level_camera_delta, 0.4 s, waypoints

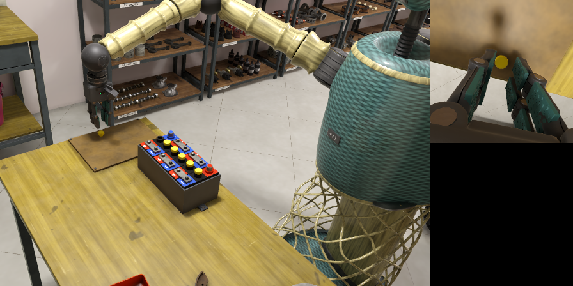R -317 765 1181, 1 100 0, -78 1 -63, 26. Base. Camera 835, 6 57 82, 99 -11 0

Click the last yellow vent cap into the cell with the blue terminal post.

R498521501500500501500 B500500500
